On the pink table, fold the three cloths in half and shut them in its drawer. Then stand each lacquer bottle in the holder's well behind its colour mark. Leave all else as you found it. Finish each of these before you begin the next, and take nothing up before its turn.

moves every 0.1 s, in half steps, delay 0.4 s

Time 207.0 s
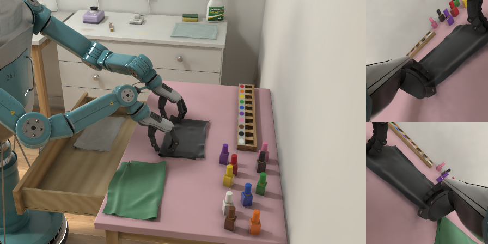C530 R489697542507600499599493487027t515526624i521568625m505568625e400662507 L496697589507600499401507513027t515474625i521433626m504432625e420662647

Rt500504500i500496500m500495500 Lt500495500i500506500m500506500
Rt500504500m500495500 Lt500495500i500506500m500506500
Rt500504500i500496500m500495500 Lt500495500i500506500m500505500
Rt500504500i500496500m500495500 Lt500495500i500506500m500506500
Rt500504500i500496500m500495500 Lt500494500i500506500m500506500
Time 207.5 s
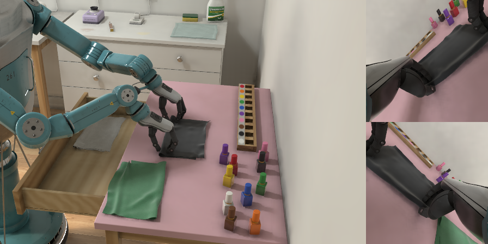C530 R489697542507600499599493487017t515531624i521564625m504562625e400662507 L496697589507600499401507513017t515469625i521438626m504437626e420662647

Rt499505500i500496500m500495500 Lt500494499i500507499m500506499
Rt499505500i500496500m500494500 Lt500492499i500507498m500507499
Rt500506500i500495500m500494500 Lt500492499m500506499
Rt500507499i500495500m500494499 Lt500497499m500506500
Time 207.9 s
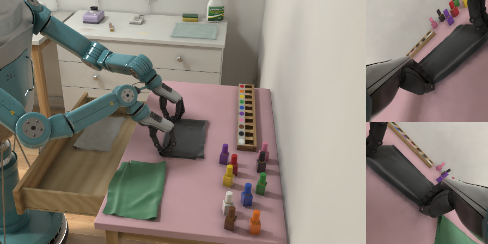C530 R489697541507600499599493487007t516536625i521560625m504556626e400662507 L496697589507600499401507513005t515464625i521445626m504443626e420662647

Rt500508499i500494500 Lt501488496i499507498m500503498
Rt500503499i500493499 Lt503473489i498517493m501507495
Ri500492498 Lt505460479i497525487m501511492
Rt501512496i499492497m501495497 Lt506457476i497527485m501512493
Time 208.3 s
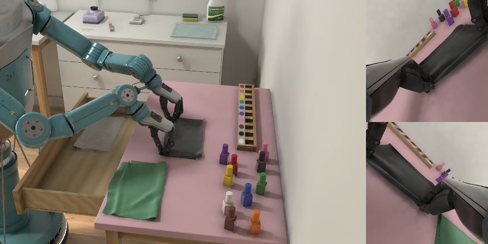C530 R489697542507600499599493487000t515539626i521556626m504551626e400662507 L496697589507600499401507513000t515462626i522449626m504449626e420662647

Rt503528489i498484493m501490495 Li498527485
Rt505540479i497476487m502486492 Lm498512493
Rt505542476i495474485m502484491
Ri494475486
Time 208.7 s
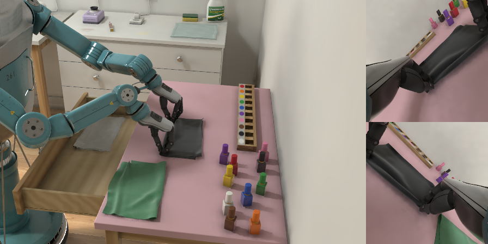C530 R489697542507600499599493487000t515538626i522552626m503550626e400662507 L496697589507600499401507513000t514461625i520451625m507451624e420662647

Ri496474485
hold
hold
hold
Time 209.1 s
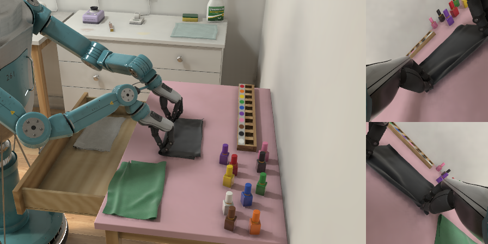C530 R489697542507600500599493487000t515543624i522552626m504548626e400662507 L496697589507600499401507513000t513460625i521452625m505451625e420662647

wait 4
R500494498 L500492502
R500486498 L500482502
R500476498 L502474502
R500472498 L502474500
R500474498 L500474500
R500478498 L500478500
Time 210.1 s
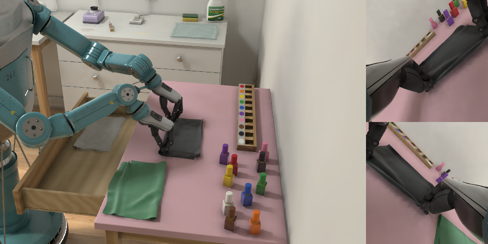C530 R489696542507600499599493487000t515543624i522552626m504548626e400662507 L496696589507600499401507513000t513460625i521452625m505451625e420662647

R500486498 L500486502
hold
hold
hold
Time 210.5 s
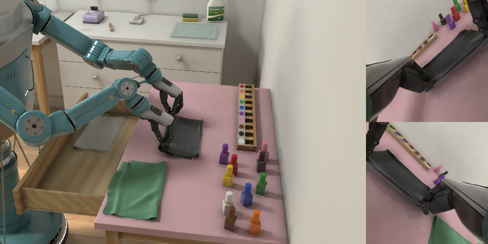C530 R489691542507600499599493487000t515543624i522552626m504548626e401660507 L496691589507600499401507513000t513460625i521452625m505451625e421660647

hold
R500490500 L500492502
R498480500 L500482502500500498500
R498472500 L498474502
R498470498498500498500 L498470500500500498500
R496468500 L496468500500500498500
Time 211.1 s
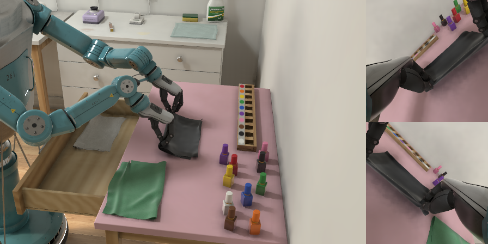C530 R489690542507600499599493487000t515543624i522552626m504548626e401660507 L496689589507600499401507513000t513460625i521452625m505451625e421659647

R494468501500500498500 L494468501500500498500
R492466501500502498500 L492466501500500498500
R490464501 L492464501500500498500
R488464501498500496500 L490464503500500496500
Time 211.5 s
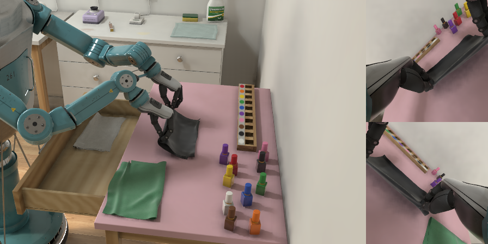C530 R489684542508600499599492487000t515543624i522552626m504548626e402658506 L495684589508600499401508513000t513460625i521452625m505451625e422658648

R488464503e503490488 L486462503e507488511
R482462502500500496500e501490486 L482462502500500496500e507488513
R478458502500500496500 L478460502498500496500
R470460503498500496500 L470460503498500496500
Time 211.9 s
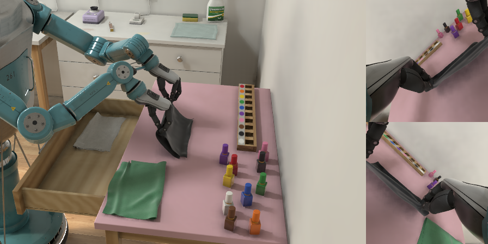C530 R487677542509600499599491487000t515543624i522552626m504548626e403657506 L494677589510600499401510513000t513460625i521452625m505451625e423657648

R467462505498500496500 L465462505500500496500
R463468505498500496500 L463468507500500496500
R461476505500500496500 L463476505500500496500
R461486505500500496500 L461486505500500496500
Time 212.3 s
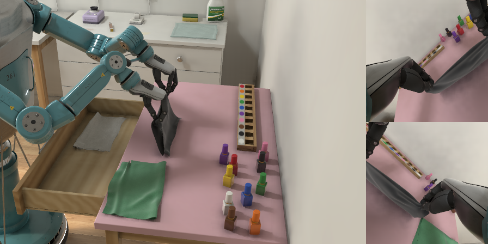C530 R484669542513599499598487487000t515543624i522553626m504548626e403655503 L490669590513599498402513513000t513460625i521452625m505451625e424655650

R459492504498500496500 L459492506500500496500
R457496506498500496500 L455496506500500496500
R453498506 L453498506
R453498506500500498500 L453498506500500498500
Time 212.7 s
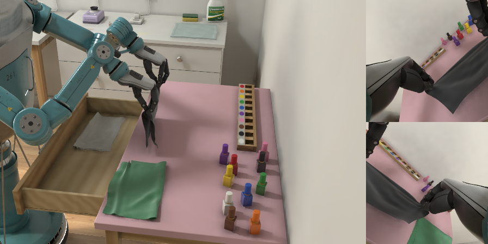C530 R476662544517599498598483487000t515543624i522553626m504548626e402656501 L483662591517599498402517513000t513460625i521452625m505451625e424655653

R453498506500500498500 L455498508498500498500
R455498506498500498500 L455500508500500498500
R457500506498500498500 L457498506500500498500
R461502505e491506491 L459502504500500498500
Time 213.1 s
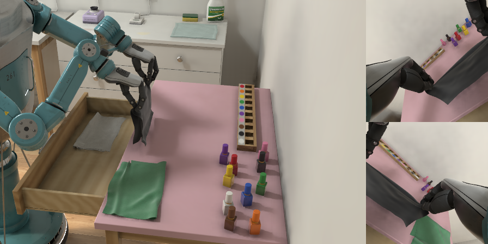C530 R467661545520598498597480487000t515543624i522553626m504548626e399659499 L473661592519598498403520513000t513460625i521452625m505451625e422658655

R464504503 L463504505
R468508503500500500500 L468508503e495506508
R470514503 L470512503
R474516504 L474516504
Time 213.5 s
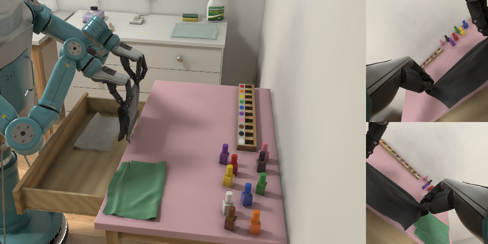C530 R458660546522598497597478487000t515543624i522553626m504549626e396662498 L464660593522598497403522513000t513460625i521452625m505451625e419661657

R476518504 L476518504
R478518502 L478518504
R482514502 L482514502
R488508501 L488508501
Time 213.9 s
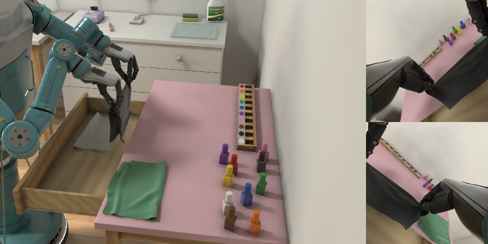C530 R450662547523597497597477487000t515543624i522552626m504549626e394664496 L456662594522597497403523512000t513460625i521452625m505451625e418662659

hold
hold
hold
hold
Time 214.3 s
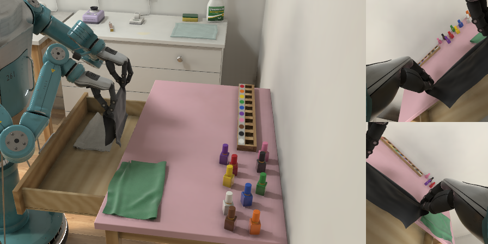C530 R446665547523597497597477487000t515543624i522553626m504549626e391666496 L452665595522597497403522512000t513460625i521453625m505451625e415665660

hold
hold
hold
hold
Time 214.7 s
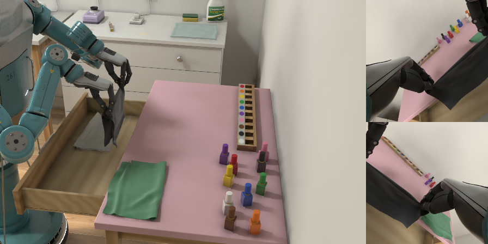C530 R445666548522597497597478487000t515543624i522552626m504549626e391667496 L451666595522598497403522512000t513460625i521453625m505451625e415665660

hold
hold
hold
R500500500
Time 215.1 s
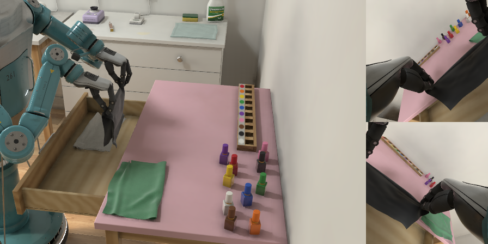C530 R445666548522597497597478487000t515543624i522552626m504549626e391667496 L451666595522598497403522513000t513460625i521453625m505451625e415665660

hold
hold
hold
hold
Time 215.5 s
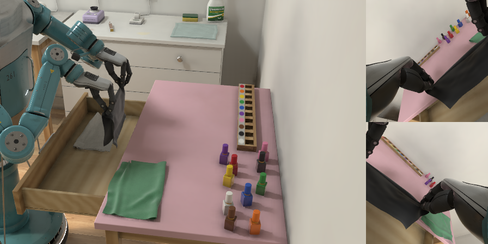C530 R445666548522597497597477487000t515543624i522553626m504549626e391667496 L451666595522598497403522513000t513460625i521453625m505451625e415665660

hold
hold
hold
hold
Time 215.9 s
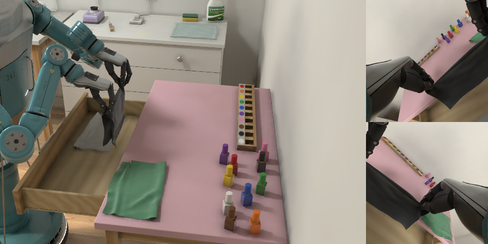C530 R445666548522597497597478487000t515543624i522553626m504549626e391667496 L451666595522598497403522513000t513460625i521453625m505451625e415665660

hold
hold
hold
hold
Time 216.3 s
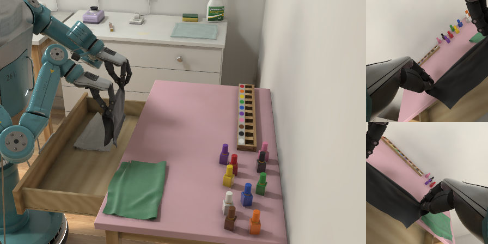C530 R445666548522597497597478487000t515543624i522553626m504549626e391667496 L451666595522598497403522513000t513460625i521453625m505451625e415665660

hold
hold
hold
hold
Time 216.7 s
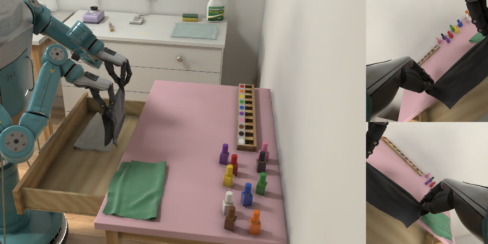C530 R445666548522597497597478487000t515543624i522553626m504549626e391667496 L451666595522598497403522513000t513460625i521453625m505451625e415665660

hold
hold
hold
hold
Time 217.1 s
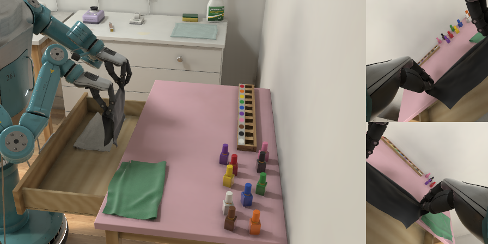C530 R445666548522597497597478487000t515543624i522553626m504549626e391667496 L451666595522598497403522513000t513460625i521453625m505451625e415665660

hold
hold
hold
hold
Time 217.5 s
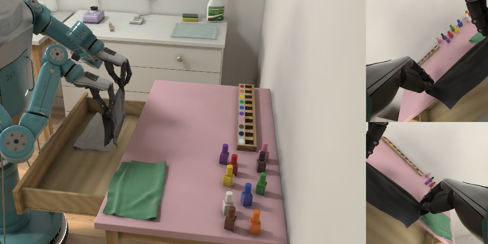C530 R445666548522597497597478487000t515543624i522553626m504548626e391667496 L451666595522598497403522513000t513460625i521453625m505451625e415665660

hold
hold
hold
hold
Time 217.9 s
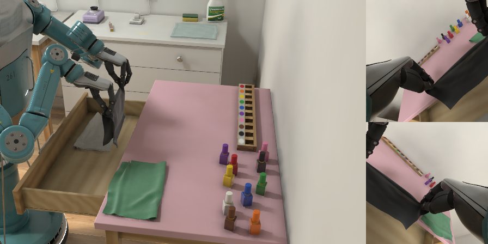C530 R445666548522597497597478487000t515543624i522553626m504548626e391667496 L451666595522598497403522513000t513460625i521453625m505451625e415665660

hold
hold
hold
hold
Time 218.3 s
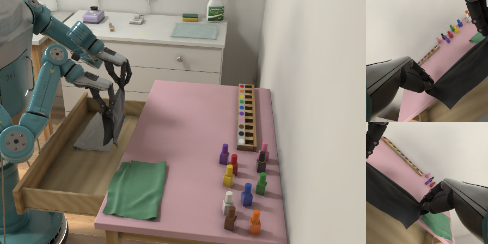C530 R445666548522597497597478487000t516543624i522553626m504548626e391667496 L451666595522598497403522513000t513460625i521453625m505451625e415665660

hold
hold
hold
hold
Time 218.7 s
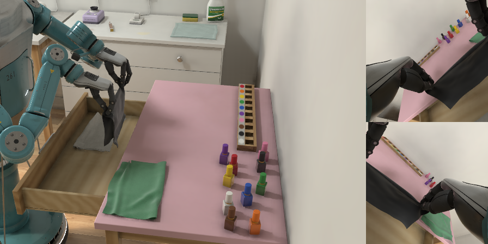C530 R445666548522597497597478487000t515543624i522553626m504548626e391667496 L451666595522598497403522513000t513460625i521453625m505451625e415665660

hold
hold
hold
hold
hold
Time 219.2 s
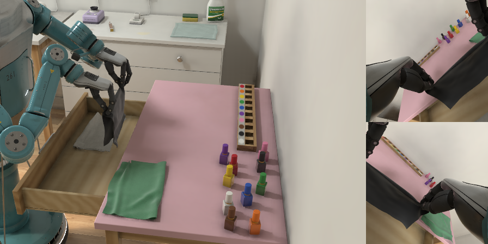C530 R445666548522597497597478487000t515543624i522553626m504548626e391667496 L451666595522598497403522513000t513460625i521453625m505451625e415665660

hold
hold
B500498500
B500488500
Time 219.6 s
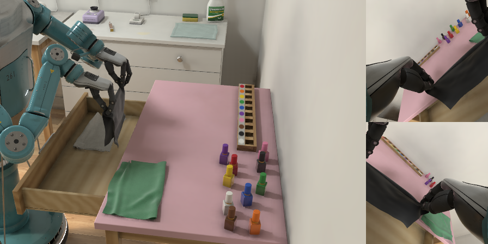C530 R445666548522597497597478487000t515543624i522553626m504549626e391667496 L451666595522598497403522513000t513460625i521453625m505451625e415665660

B500473500
B501459500
B501450500
B501445500
B500447500
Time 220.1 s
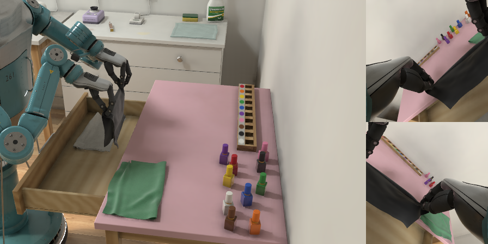C530 R445666545522597497597478487000t515543624i522553626m504549626e390667494 L451666592522598497403522512000t513460625i521453625m505451625e415665658

B500453500
B501465500
B501480500
hold
